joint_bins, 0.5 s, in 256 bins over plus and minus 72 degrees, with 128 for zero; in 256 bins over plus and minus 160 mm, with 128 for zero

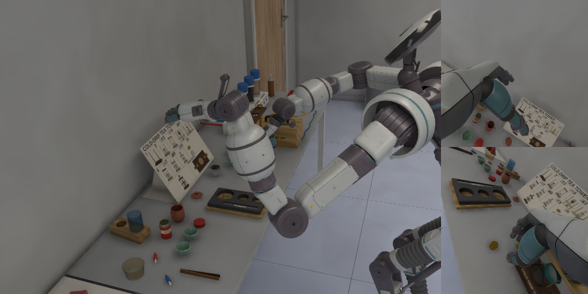R joints 111 19 -96 94 71 -47 17, 708 194 87, 0 0 -100, 45 90 0, 40, tips 21 27 153, 34 88 155, 9 88 155. L joints 57 50 41 112 50 -94 68, 618 671 519, 76 -44 -49, -50 -86 -1, 119, tips 21 14 152, 30 -130 154, 6 -130 154. Torso joints 404. Base. Camera -613 1602 1189, 67 -58 -47, -68 -72 -8

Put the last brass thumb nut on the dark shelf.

123 126 126 131 117 129 137 86 128 128 128 128 128 128 128 128 128 128 128 128 128 128 128 128 255 128 128 128 128 128 128 128 128 128 128 128 128 128
